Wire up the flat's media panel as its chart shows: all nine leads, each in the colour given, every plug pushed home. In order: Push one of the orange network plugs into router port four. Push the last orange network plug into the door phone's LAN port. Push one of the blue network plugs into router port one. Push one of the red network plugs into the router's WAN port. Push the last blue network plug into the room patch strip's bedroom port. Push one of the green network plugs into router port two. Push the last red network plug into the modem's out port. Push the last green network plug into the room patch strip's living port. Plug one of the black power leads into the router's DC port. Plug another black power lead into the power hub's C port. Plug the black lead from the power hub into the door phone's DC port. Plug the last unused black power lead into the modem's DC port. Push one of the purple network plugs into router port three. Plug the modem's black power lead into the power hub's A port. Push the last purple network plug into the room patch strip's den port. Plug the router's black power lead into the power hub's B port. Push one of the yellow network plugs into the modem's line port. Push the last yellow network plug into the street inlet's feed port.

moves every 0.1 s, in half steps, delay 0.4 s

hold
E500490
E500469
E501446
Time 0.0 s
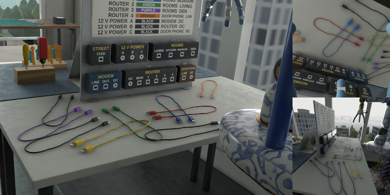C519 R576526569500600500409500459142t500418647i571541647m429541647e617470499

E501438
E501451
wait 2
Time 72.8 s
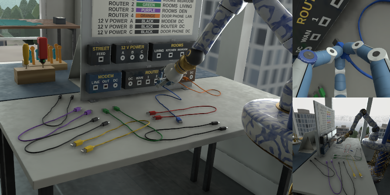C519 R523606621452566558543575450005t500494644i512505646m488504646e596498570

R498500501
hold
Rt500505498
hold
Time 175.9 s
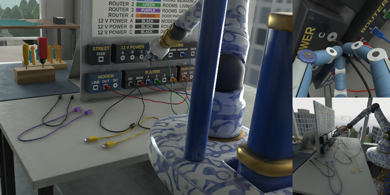C519 R507577621456558568533581452004t500494644i511505646m489504645e572490527

R496500507m529494481
R495500509
R496500507
R494500505t500503499i471493481
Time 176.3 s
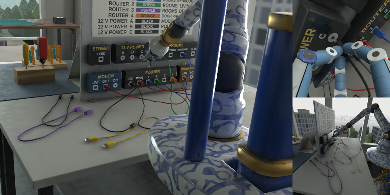C519 R506577622455561565536579450004t500494644i511505646m489504645e572490528

R494500505
hold
hold
hold
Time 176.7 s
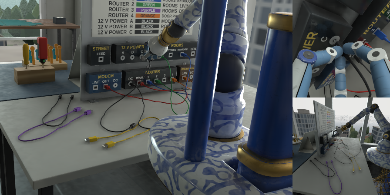C519 R506577624455562565536579450004t500494644i511505646m489504645e571491529

Ri471493480
R496500505t500506497i466489474m534490474
R493500510t500507496i466489472m535490472
R492502512i467489474m534491474
R491502516
R489502517t500505497
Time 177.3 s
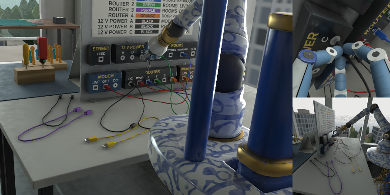C519 R505577624455562565536579450004t500494644i511505646m489504645e570491529

R487502517500500500500
R486502519t500515489i472485479m528485479
R492502514
hold
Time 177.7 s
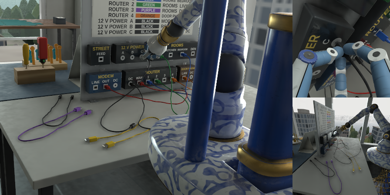C519 R505577625455562565536579450003t500496643i511506645m489505645e569492529

Rt500514491
hold
hold
R497504503t500510494i479488487m521489487
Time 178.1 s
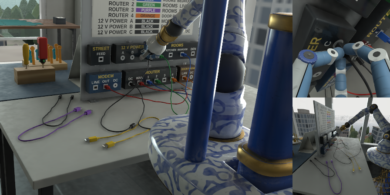C519 R504577626455562564536578449003t500497642i511506645m489505645e568492530

R501502496t500503498i493496497m507496497
R503502497t500500499i500501500m500501500
R501502496t500499499i500501500m499501500
R502502494t500499499i501502499m499502499
R505500489t500498499i501502499m499502499
R516492475t500491501i505504500m495504500
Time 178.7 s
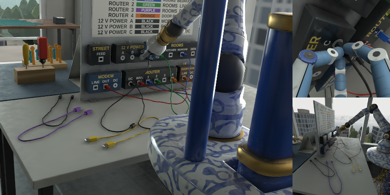C519 R504577626455562565536579450004t500496643i512505646m488504646e569492530

R529482459t500485503i507505501m494505501
R542478435500506500500t500487504i505503501
R552480415498512499500i502502501
R548492402496520499500t500497501
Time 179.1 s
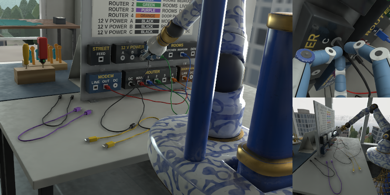C519 R505577624455562565536579450008t500493642i514507645m486506645e570491529

R535508398497526497500
R503524399495530496500
R474530398494534498500
R454532403494538498500
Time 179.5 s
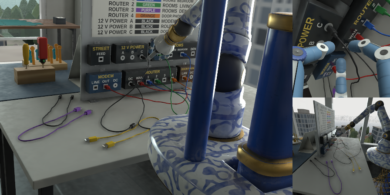C519 R514573611459562567533579448027t500479646i519511646m481511646e575483516

R444534408494540498500t500499501e436500498
R437536410495542496500e441512524
R435538410493542496500e434522541
R433538409492540498500
